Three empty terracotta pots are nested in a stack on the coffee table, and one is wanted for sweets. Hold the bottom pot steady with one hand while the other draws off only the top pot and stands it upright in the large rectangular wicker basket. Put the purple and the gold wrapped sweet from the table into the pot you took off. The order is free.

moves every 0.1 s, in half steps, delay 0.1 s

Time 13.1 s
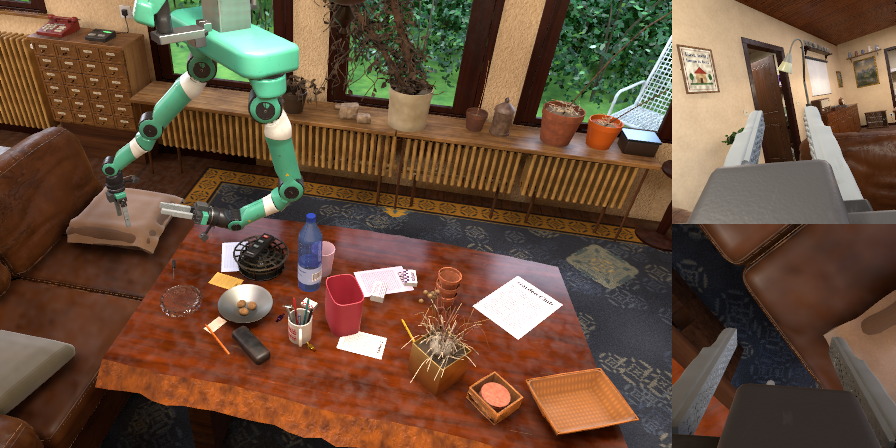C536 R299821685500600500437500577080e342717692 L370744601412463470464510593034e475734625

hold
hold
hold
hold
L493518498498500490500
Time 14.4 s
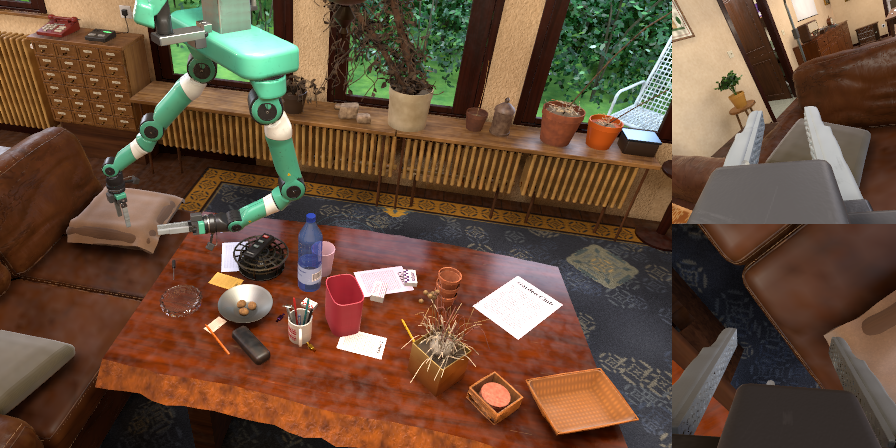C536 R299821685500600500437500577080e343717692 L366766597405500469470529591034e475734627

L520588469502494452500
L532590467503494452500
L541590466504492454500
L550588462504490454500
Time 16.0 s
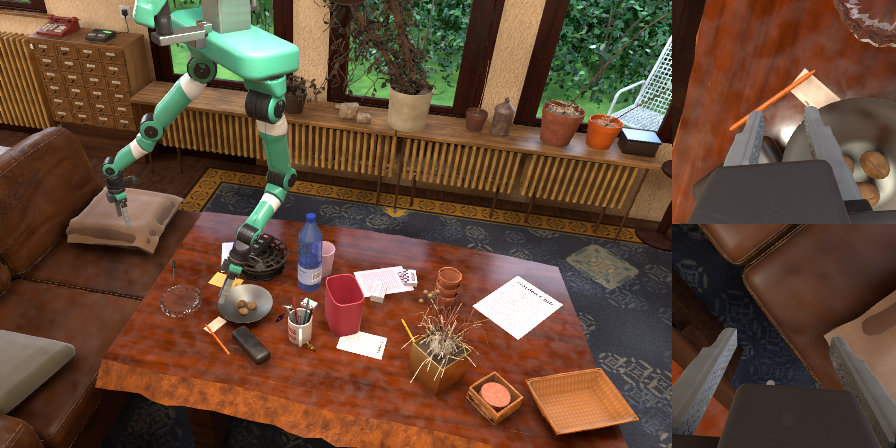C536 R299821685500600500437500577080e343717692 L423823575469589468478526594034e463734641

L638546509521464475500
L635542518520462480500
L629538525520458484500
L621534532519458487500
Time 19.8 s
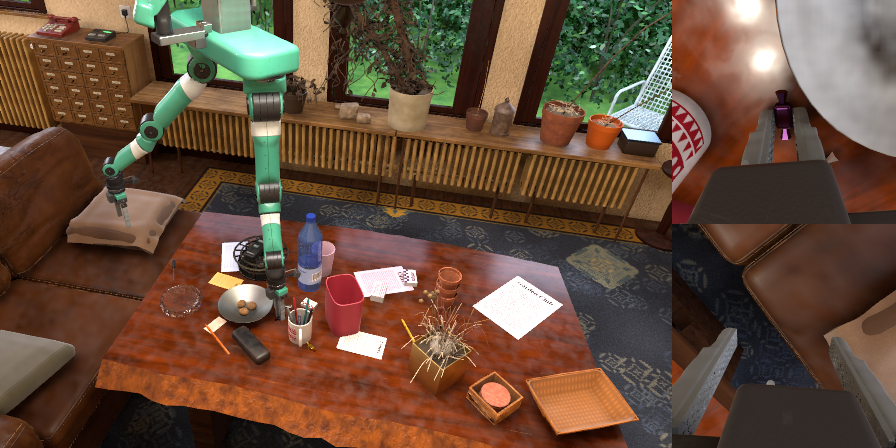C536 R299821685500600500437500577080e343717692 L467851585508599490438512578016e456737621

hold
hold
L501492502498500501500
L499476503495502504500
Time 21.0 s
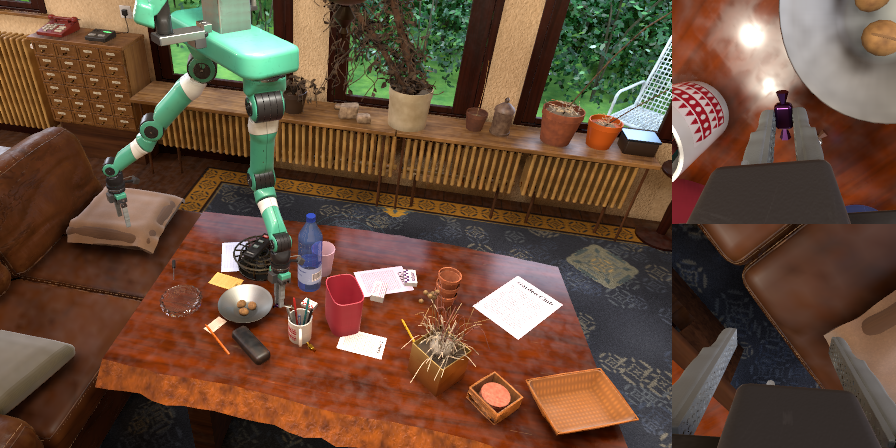C536 R299821685500600500437500577080e343717692 L466836587497598482439513578015e448735639

hold
hold
hold
R495504493493506505460 L499500498500502500500
R488510485486514509460 L497498497
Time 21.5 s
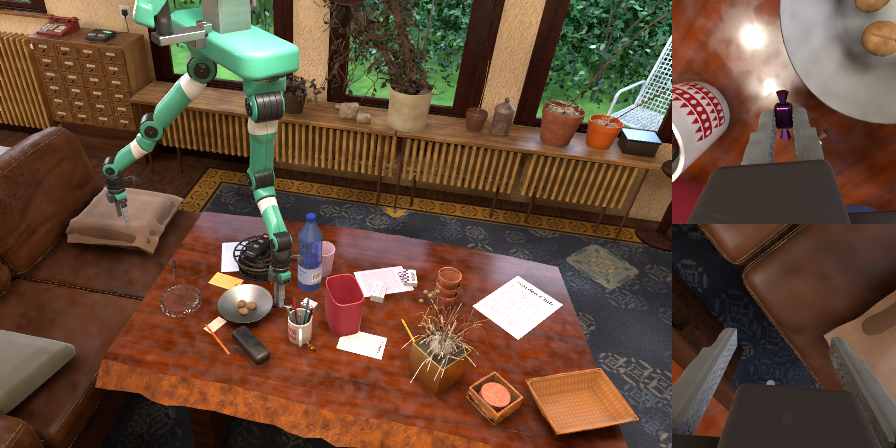C536 R299821685500600500437500577080e343718692 L466836587497598481438513578015e448735639

R483514477480520514460 L498496494500504500500
R475514473477526517465 L495494493497506499500
R471510473473530521500 L495492491497506499500
R468506476474532522500 L494492489497508499500
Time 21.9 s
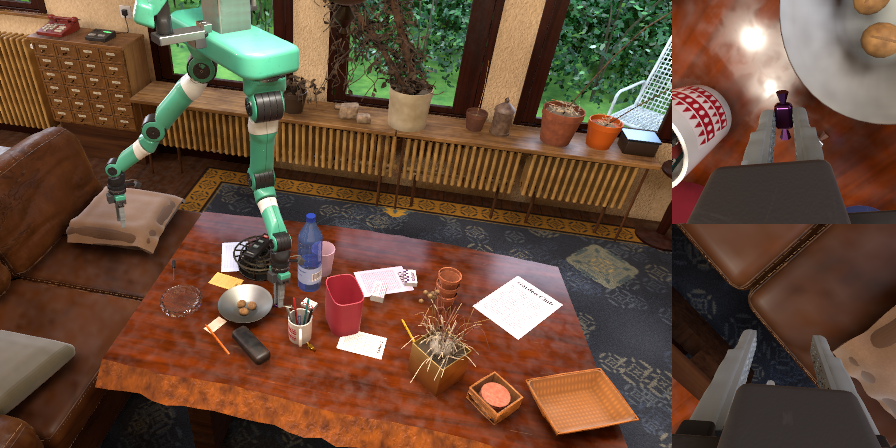C536 R296824681490599488447505585034e345720694 L465835586497598481441514579015e448735639

R465500481474532522500 L493490488497508499500
R465498485474532522500 L491490486496508500500
R462494491475534524500 L489488487496510500500
R461490498477534524500 L490488485493510498500
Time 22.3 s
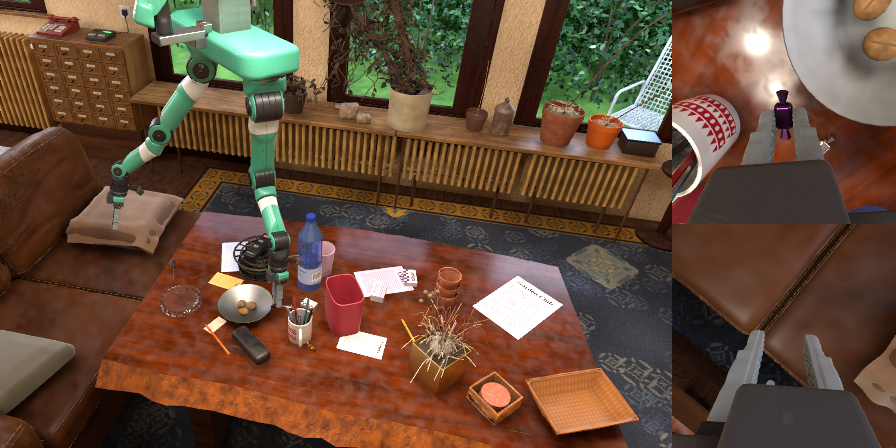C536 R291824678476594478462512592034e349723696 L464834584497598479444515582015e449734640

R461486504479534523500 L489486483493510498500
R458482513481534524500 L489486483493510498500
R460482524484536525500 L487484483496510500500
R459480534486536526500 L489484483496510500500
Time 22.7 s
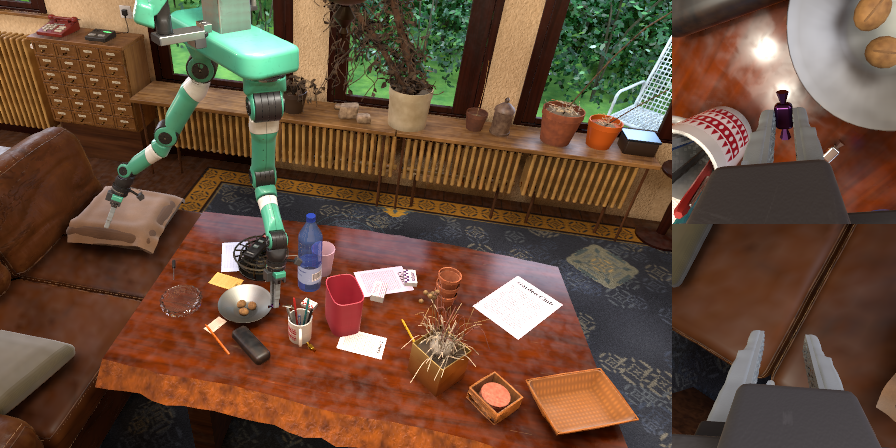C536 R283822678457586473480520596034e354726698 L462831581497597476450519584015e449734642

R462478546491536527500 L487484481493510498500
R462474559496536529500 L487484483493510498500
R466470570501536532500 L487484483493512498500
R468466576506534532500 L487482481494512500500
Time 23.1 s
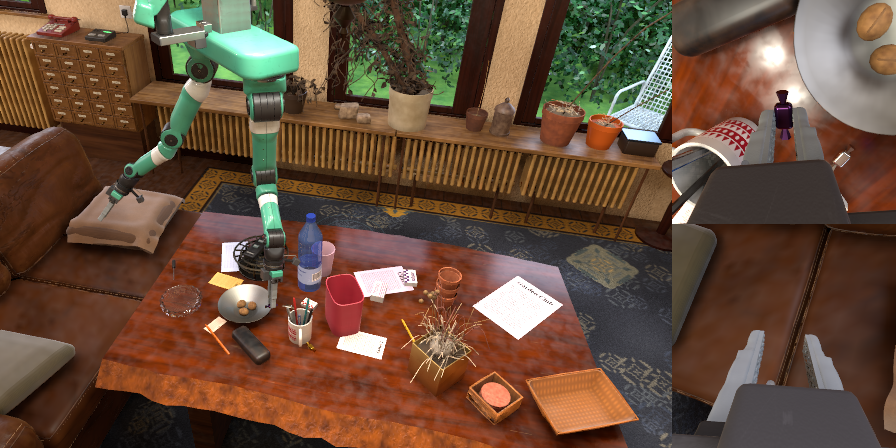C536 R276818686438576479498525597034e359729700 L460828578496596473455523586015e450734643

R472460581508532533500 L486482480494510500500
R475454582511530534500 L486482480493510498500
R479448582511530536500 L488482479493510498500
R483442581513530536500 L487480477491510499500
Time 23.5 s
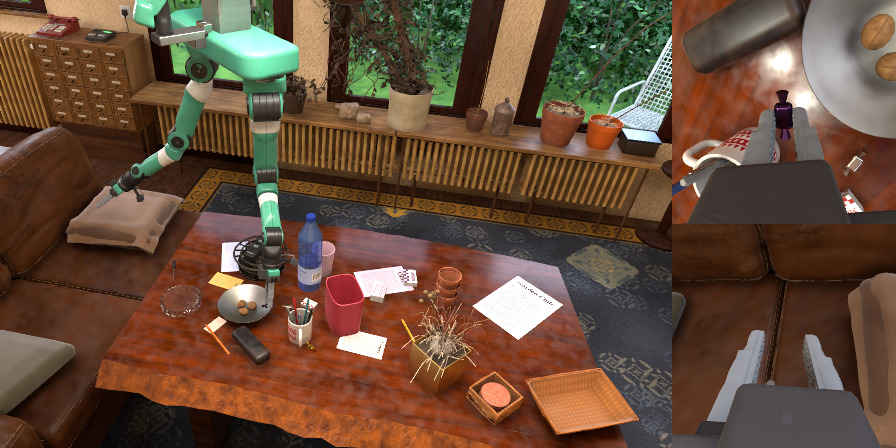C536 R271810702420560499514522597034e366732701 L457825574495595469462527589015e452734644

R487438580513530536500 L485480478492508501500
R491432578513530536500 L485478478491508499500
R496430576511530534500 L485478478491508499500
R500428575509530535500 L487476475491508499500
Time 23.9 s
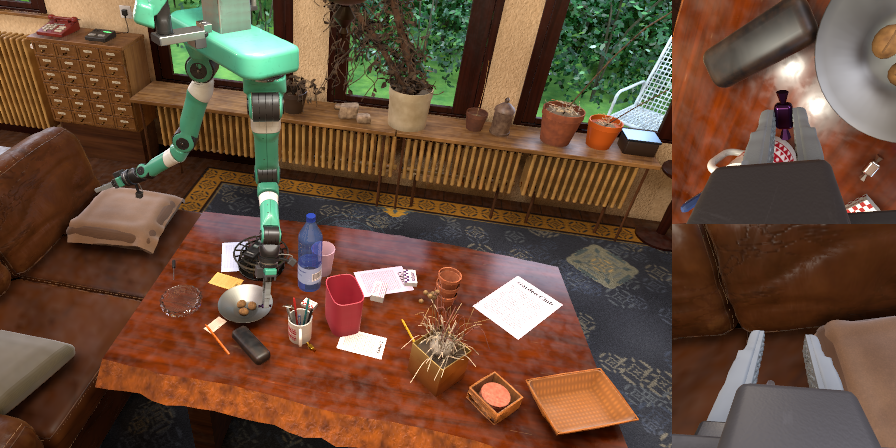C536 R268800714411543516526519595034e370733702 L455821570493593465467531589015e453734644

R509432576506532534500 L487476475492508501500
R511438570503532531500 L487478477492508501500
R512458549499524520500 L492484484
L495492493496502500500
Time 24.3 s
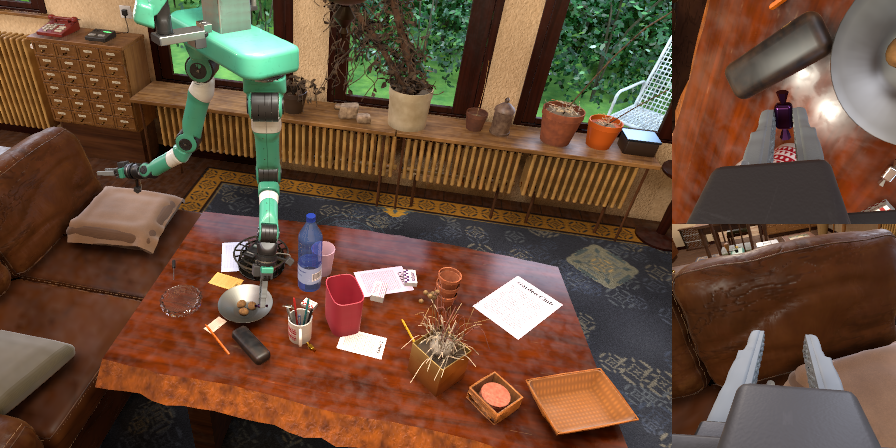C536 R270786729409522537541523588034e372734702 L453817566492591460472536589015e454734645

L499498498
R500500500
hold
R501498504501502502500 L499498498
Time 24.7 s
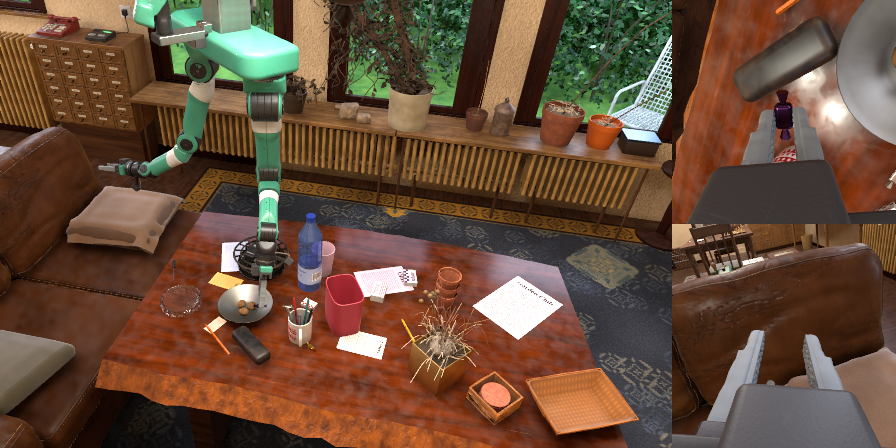C536 R270785731410520539543525587034e373734702 L452816565492591459472538588015e454733645

R509486524497514510500 L495490491497502499500
R520474548496528517500 L491482482494504500500
R531470565491538521500 L489476476491506499500
R537474572488540519500 L490474474489506500500
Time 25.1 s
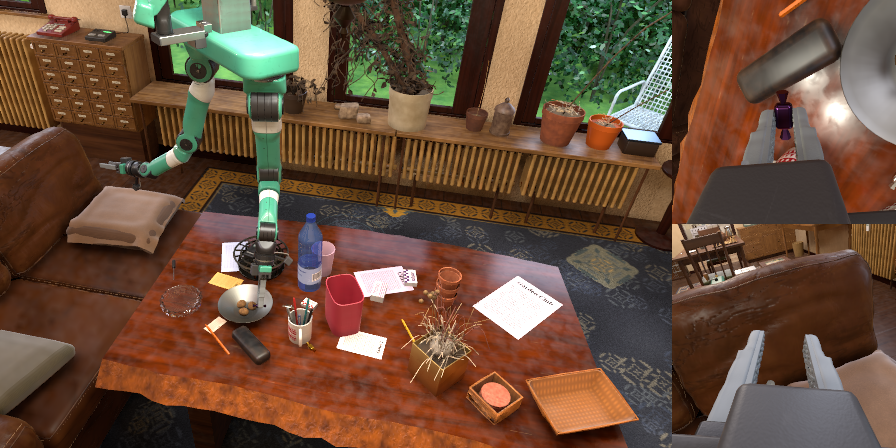C536 R272782736414515548550529581034e372734702 L451814563491590457473539588015e455733645

R544480573487542518500 L492474473489504500500
R549486569487542516500 L493476475489504500500
R554492565487544516500 L492474473489502500500
R559498561486544514500 L494474472491502499500
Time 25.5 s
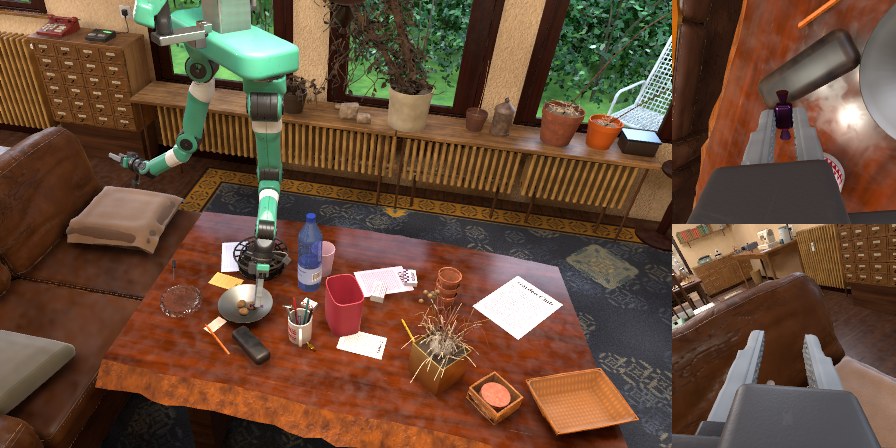C536 R279779748425511565563540566034e373734702 L450810559490587452476545586015e455733645

R562504558485544510500 L496474472492502501500
R564508553486544507500 L497474474490502502500
R566514546485544506500 L498474473490500502500
R568516539484544504500 L501474474489500500500
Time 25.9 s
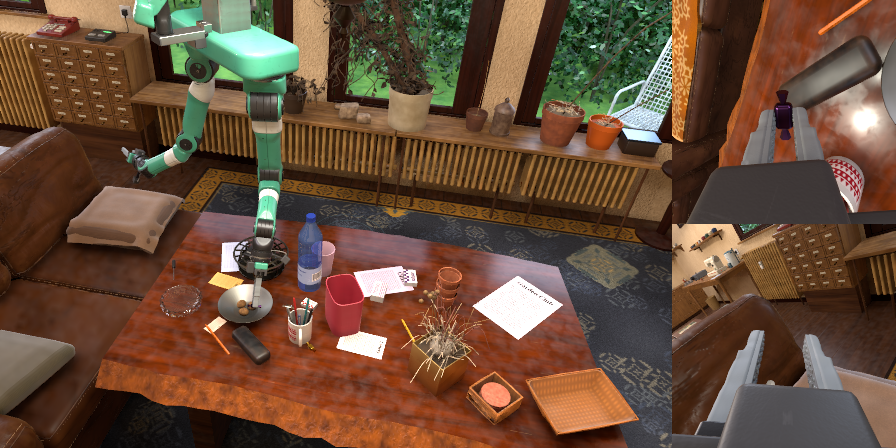C536 R292779759447514584576551540034e372734702 L449805554489584447477550583015e455734644

R569522530481544501500 L502474471489498500500
R568526522480544499500 L503476473491498499500
R567530514480542497500 L503474473491498499500
R566532505478542493500 L505474473491498499500
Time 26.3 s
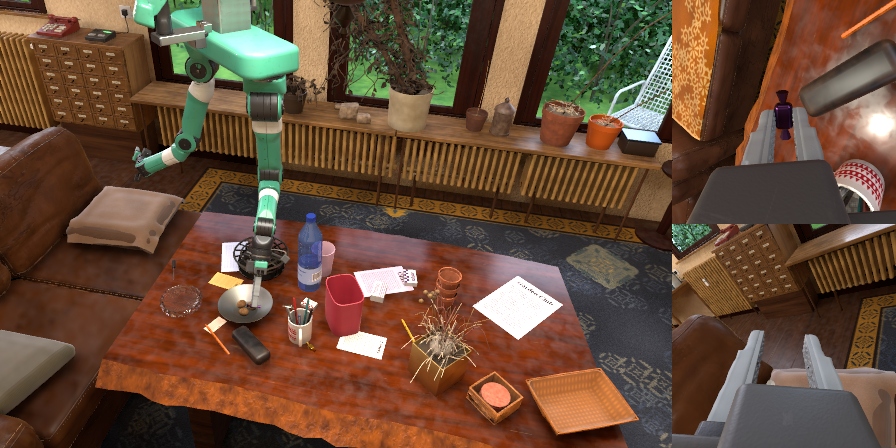C536 R304783765471524593583555512034e370733702 L449800549490581442476555580015e455734643

R566536495478540491500 L507476474489498500500
R563536487477540489500 L510478475489496500500
R559538476474538486500 L511478477492496501500
R557536468473536484500 L511478477492496501500
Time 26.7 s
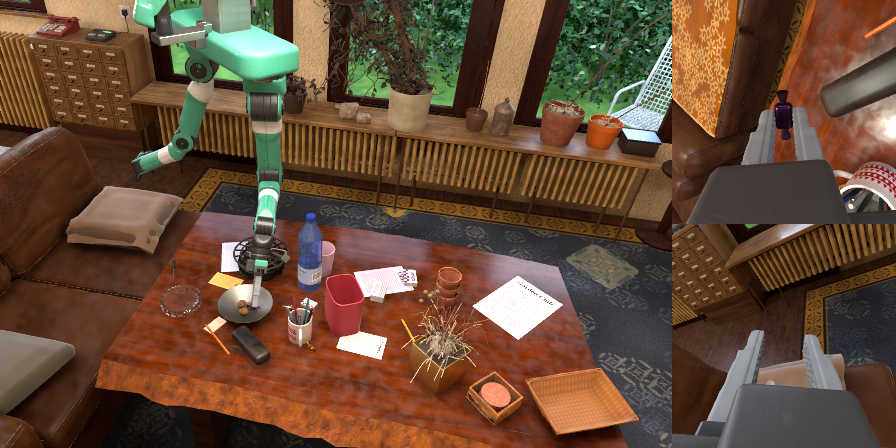C536 R316790764495537593585550484034e367732702 L451796544491577437475560576015e455734642

R552536457470534483500 L509480479494496500500
R548532450470532481500 L510482481493496498500
R543530443467528480500 L509484484
R538526437467526480500 L510486486496498500500
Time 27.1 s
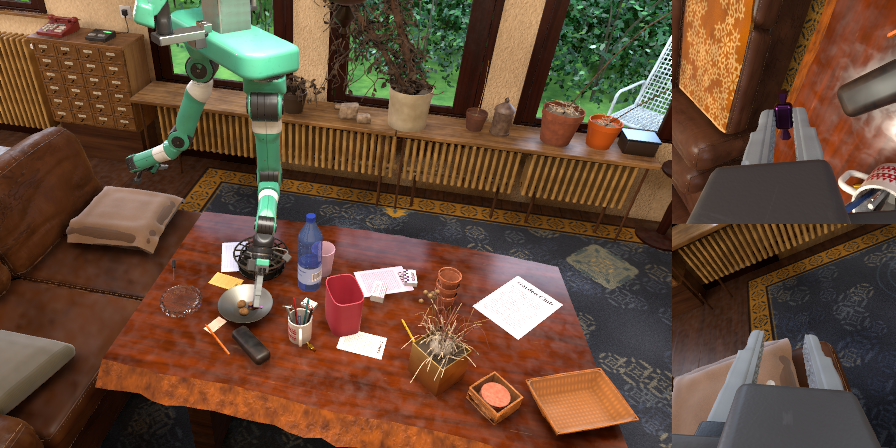C536 R324796757516551585584538461034e364731702 L452793541493575434473563573015e455734641

R533522432465524481500 L508488488496498500500
R527516430467520480500 L508490488496498500500
R520508439470516481500 L507490491496498500500
R513504450477512485500 L507492491496498500500
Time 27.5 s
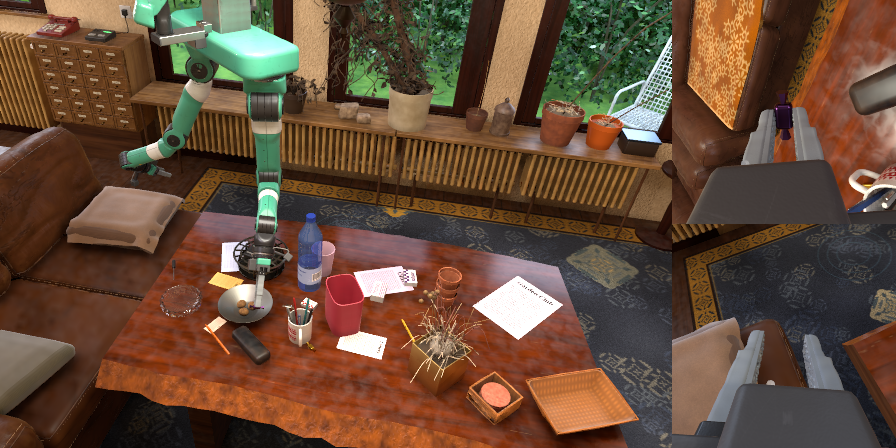C536 R331800744536565567580515442034e359729701 L454790538494573431473565571015e454735640

R506502470486508490500
L501498497
hold
hold
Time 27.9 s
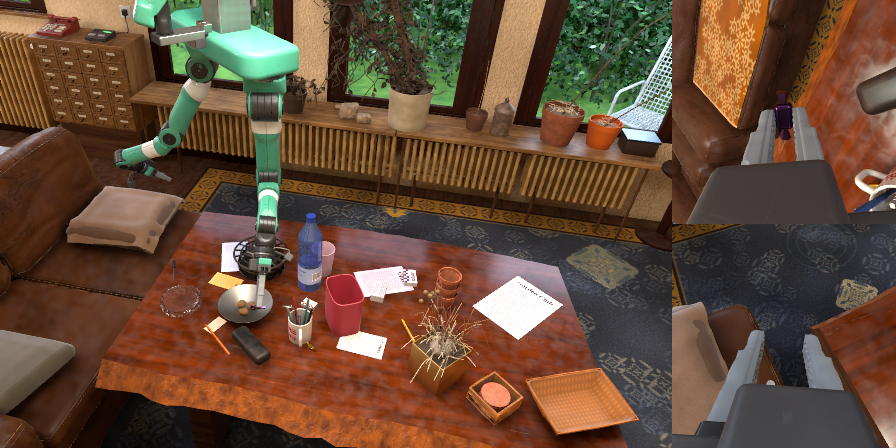C536 R332800738542568560578506438034e357728701 L455789537495571430472566570015e454735640

hold
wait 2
B498501505
B495502515
B491503527
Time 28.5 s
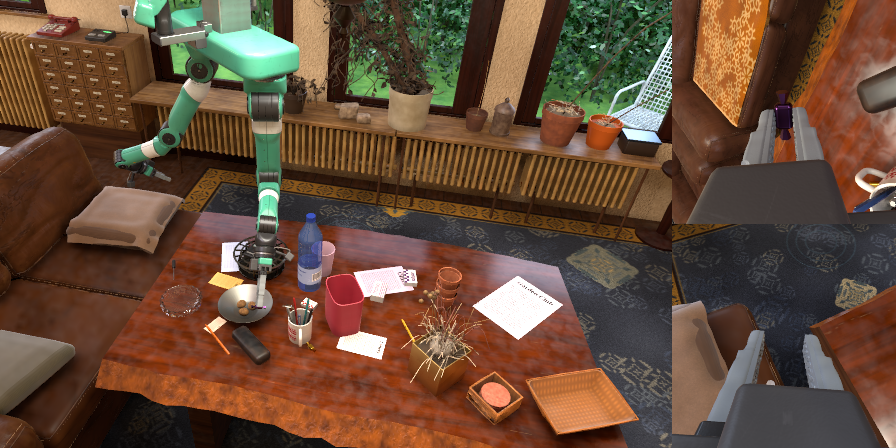C536 R332800738542568560579506438034e357728700 L456789538495571430471566569015e455735640

B488505538
B485506548
B482507557
B479508564
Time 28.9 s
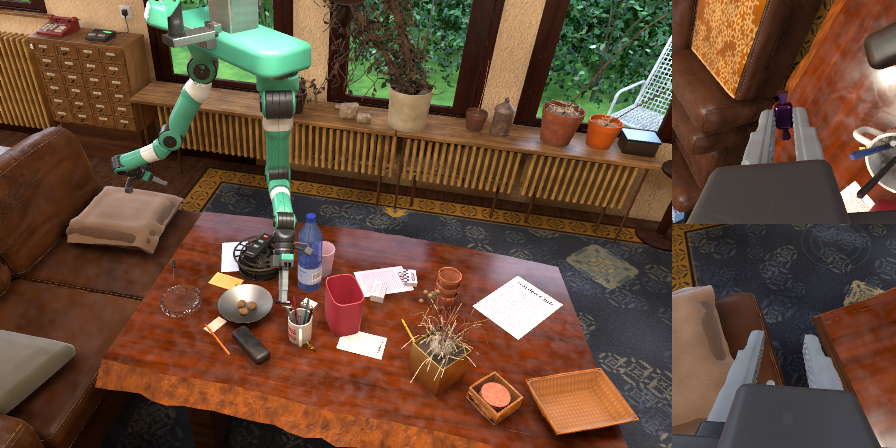C536 R329800726533568566587506451034e359728692 L481789546505571430462566565015e465735648

B477508570
B475508575
B474509579
B474509580
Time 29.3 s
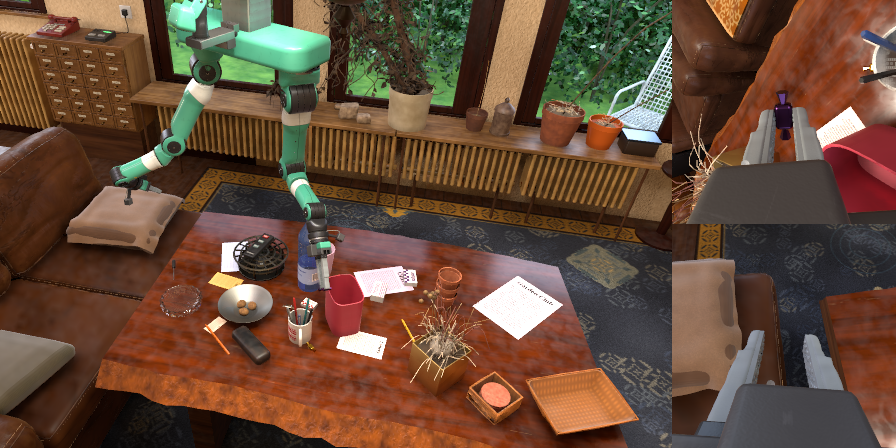C536 R327800710520568571595506468034e362728684 L511789563518571432450566556015e474735657

B474509579
B475509578
B476508575
L500500500 B478508569
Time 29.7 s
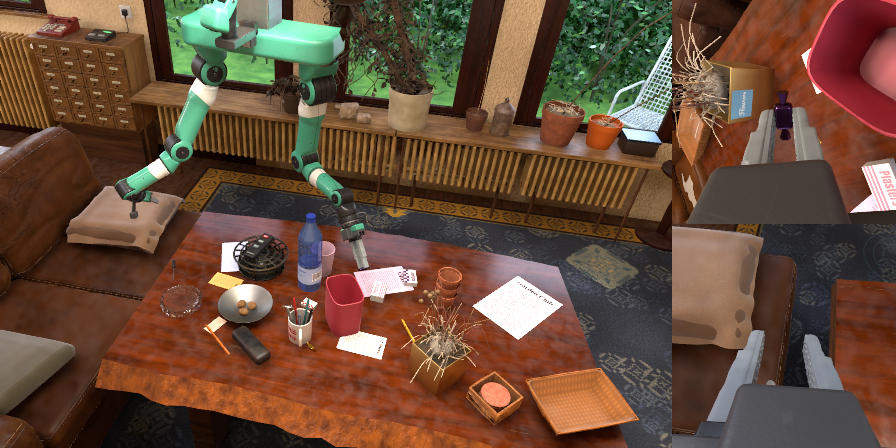C536 R330800688501568573600506494034e372728671 L546789594535571440437566541015e486735678

B480507562
R500500500 B482507555
B485506546
B488505536
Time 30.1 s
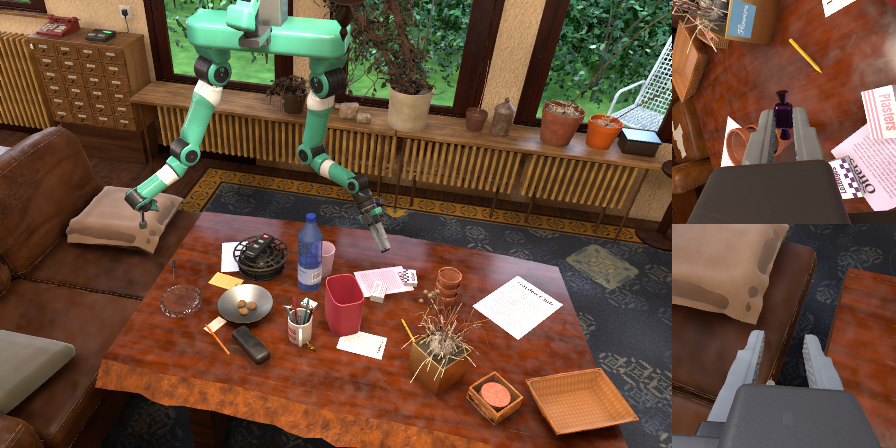C536 R335800675488568573599506511034e379728665 L563789618545571446431566530015e490735691

B492503525
B496501514
B499501507
B500505509
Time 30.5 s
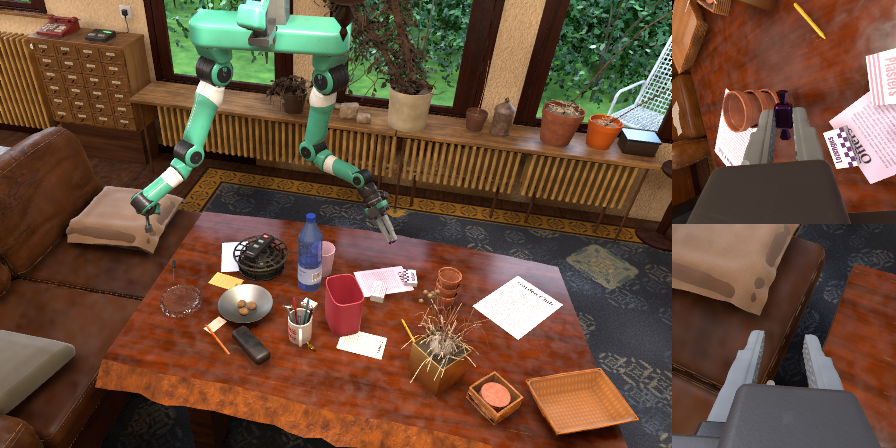C536 R336800671484568572599506516034e381728664 L567789626548571449430566526015e491735695

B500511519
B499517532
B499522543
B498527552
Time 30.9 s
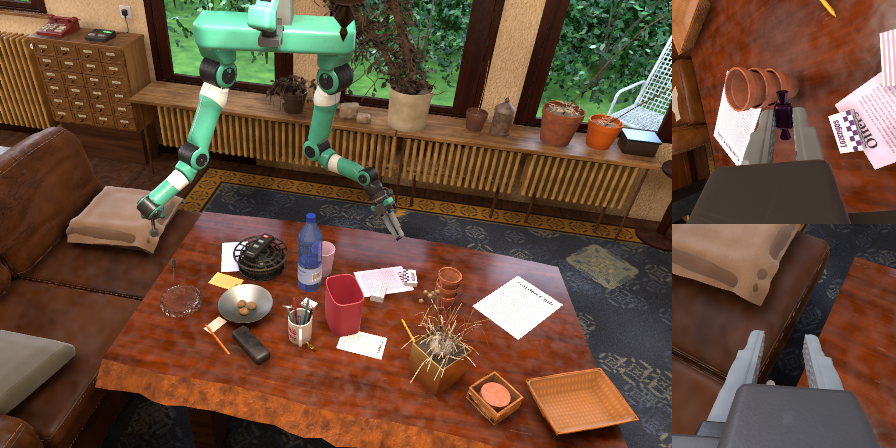C536 R343800663480568570597506522034e386728660 L576789634551571452428566521015e495735697

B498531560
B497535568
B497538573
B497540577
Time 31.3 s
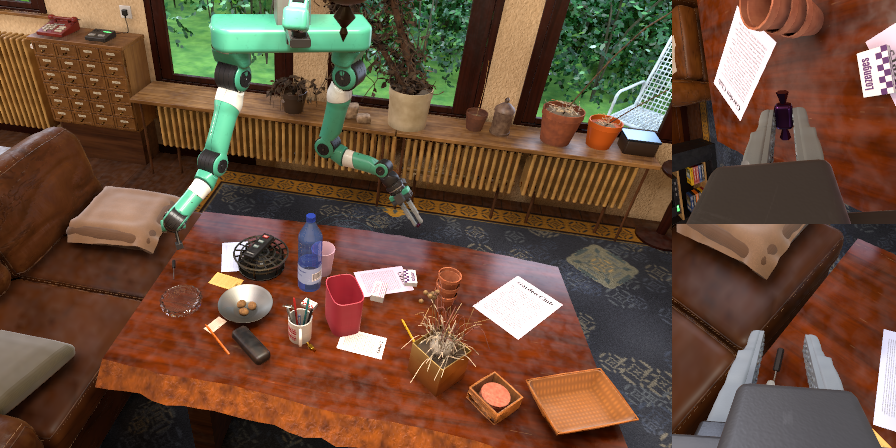C536 R363800643467568565591506540034e405728649 L598789658559571462425566508015e505735704

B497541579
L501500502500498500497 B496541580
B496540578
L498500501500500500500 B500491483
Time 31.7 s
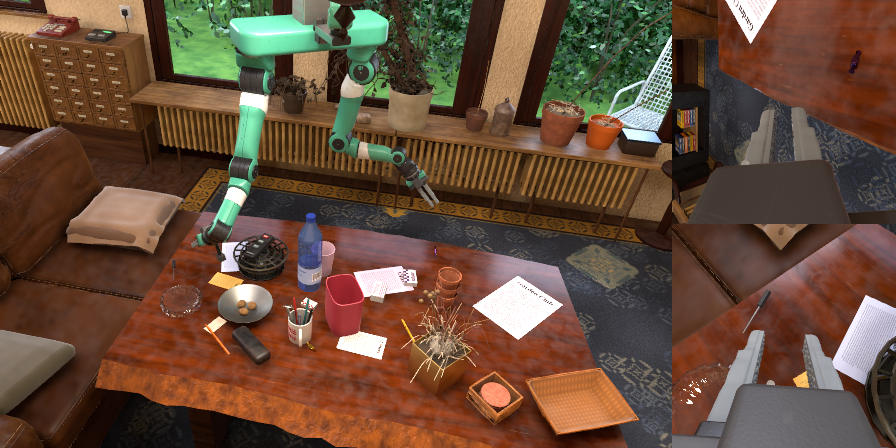C536 R398800623451568555578506563034e440728638 L621789699567571480426566487013e520735720

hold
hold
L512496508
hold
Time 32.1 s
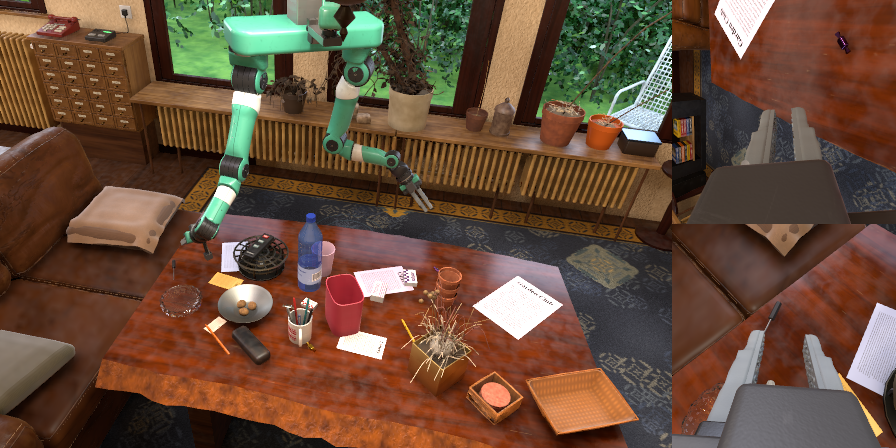C536 R387801629457568559583505555034e429728640 L615789685565571474426567494010e516735715

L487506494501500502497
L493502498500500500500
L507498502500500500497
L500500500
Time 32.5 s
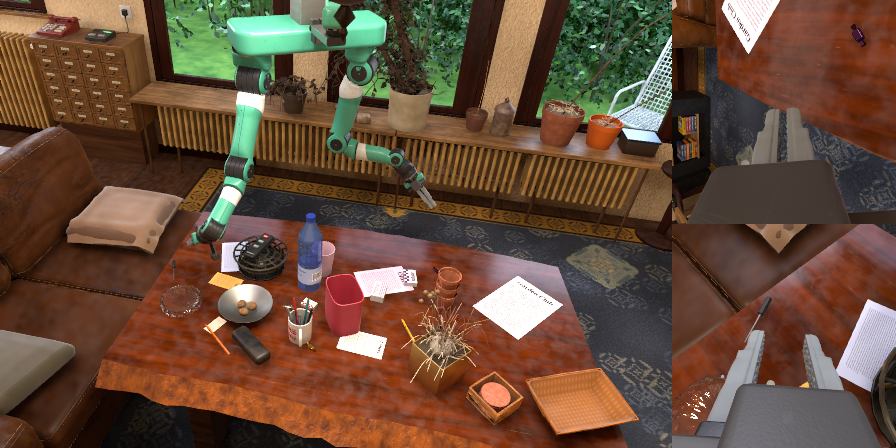C536 R386800628456568559583506556034e429728640 L615789685565571474425566494000e516735715

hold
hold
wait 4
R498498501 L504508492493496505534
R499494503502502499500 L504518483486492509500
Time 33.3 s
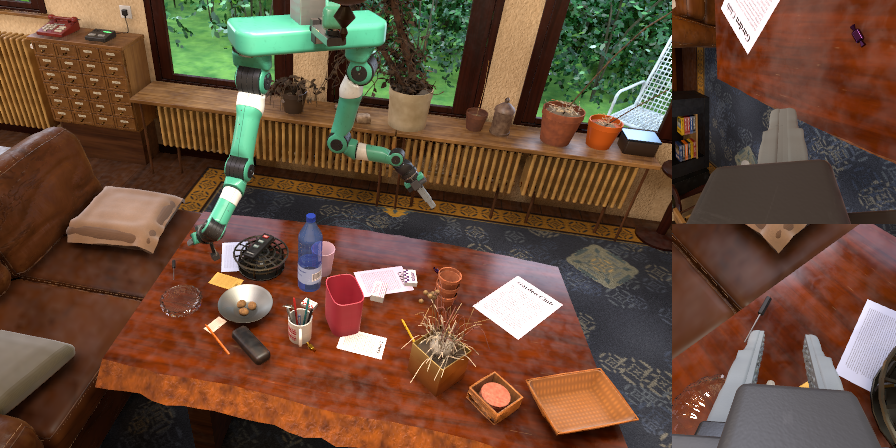C536 R386800628456568559583506556034e429728640 L614789684565572474425566494000e516735715

R497492503 L507528474478488515500
R497492503503502501500 L507532467473484519500
R495490504503502501500 L508534465472482521500
R496490506504502500500 L510534464470480522500
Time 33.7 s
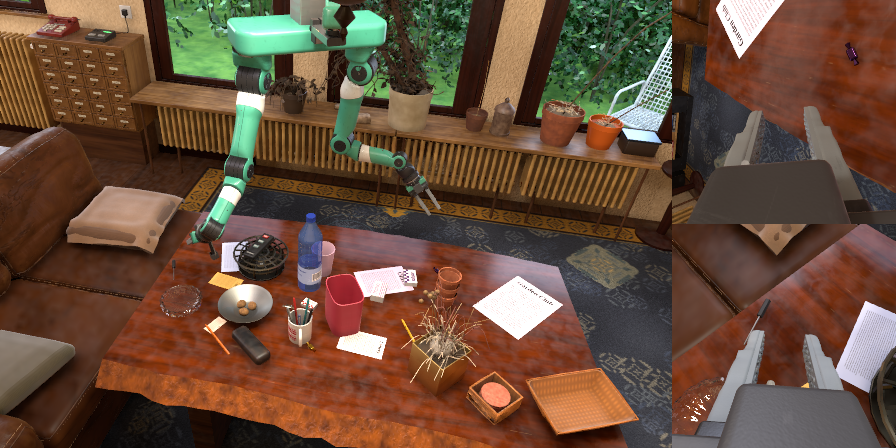C536 R385799629456567560584505555034e429728640 L616794680560573469420556479034e522736714

R495488504504502500500 L508532465470480524500
R495488504504502500500 L508530465470480524500
R495488504504502500500 L508528465473480525500
R495488504504502500500 L508526465473480525500
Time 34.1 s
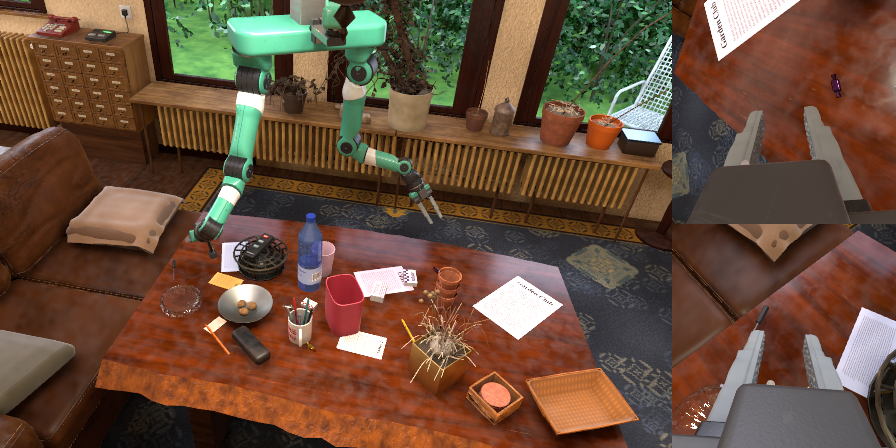C536 R384797630457566562584504554034e428727640 L617800673554575462417539460034e529737712

R496488506 L506524464473480525500
R496490506503502501500 L506522464473480525500
R496492506503502501500 L505520466475480524500
R497492503 L506518470477480524500
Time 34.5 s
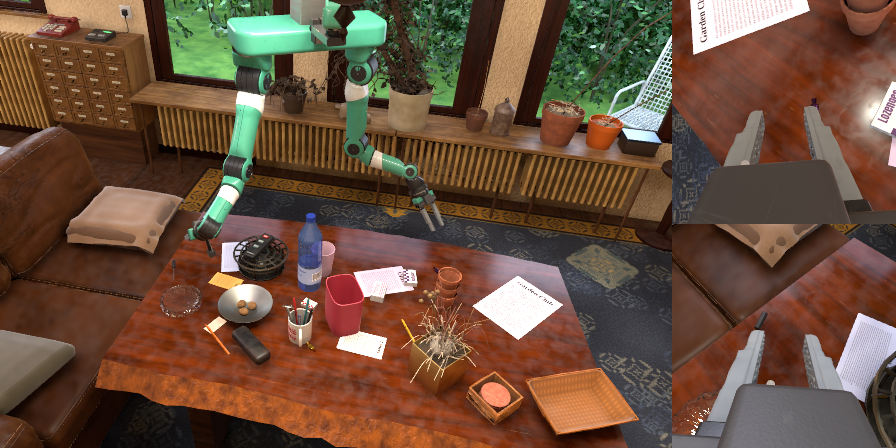C536 R383795631458564564585503553034e428728640 L619805667547576456419518444034e535737710

R499492503502502499500 L504514475482482521500
R499494503502502499500 L504510482487486516500
R499496503502502499500 L502504489491492510500
hold
